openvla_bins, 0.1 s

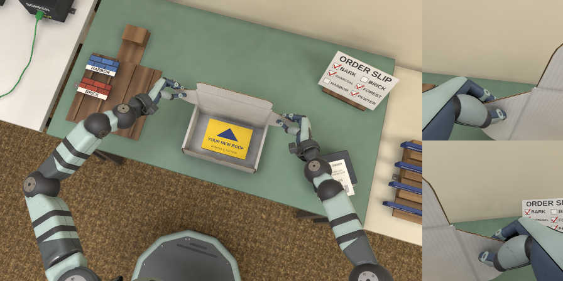R 210 -63 1055, -68 -35 64, 58 -79 19, 3, tips 12 29 105, 18 44 106, 3 45 105, -11 46 103. L -86 -147 1073, 86 9 51, 3 97 -23, 1, tips 13 -31 105, 18 -44 106, 3 -45 106, -11 -47 103. Base. Camera 1190, -1 -23 -97

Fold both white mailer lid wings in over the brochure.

125 132 128 128 131 141 0 128 130 127 128 127 127 128 128 128 128 127 128 129 133 127 128 125 114 0 129 124 127 128 130 127 128 129 127 128 129 127 128 128 128
